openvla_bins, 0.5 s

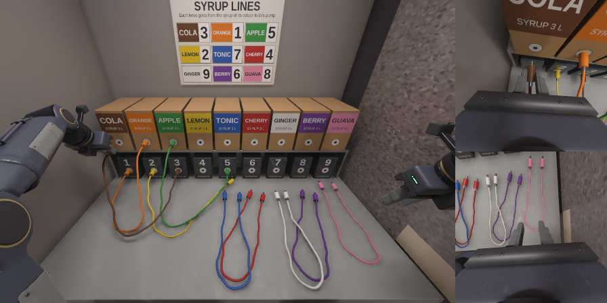R 387 110 392, 0 56 83, 100 0 0, 30. L -435 -2 633, -2 31 95, 100 -3 3, 17. Base. Head 0 31. Camera 514, 0 -86 -52

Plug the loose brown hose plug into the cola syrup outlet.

128 128 128 128 128 128 70 129 117 135 128 132 132 0 128 128 128 128 128
